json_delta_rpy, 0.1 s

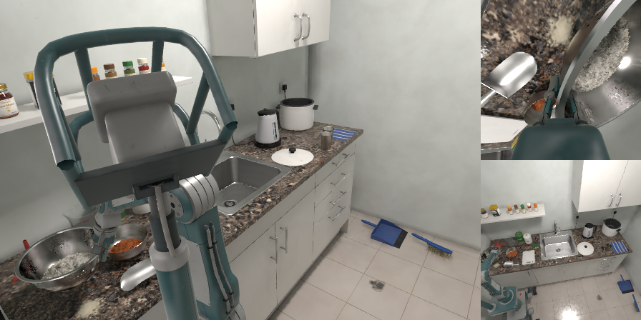R 435 52 1059, 24 27 -93, 64 68 36, 5. Base. Camera -383 385 1704, 55 -72 -42, -81 -58 -7

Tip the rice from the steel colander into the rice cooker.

{"arm": {"position": {"x": -8.5, "y": -14.8, "z": 14.8}, "rotation": {"roll": -0.2, "pitch": 0.0, "yaw": -1.0}, "grip": 0.00}}
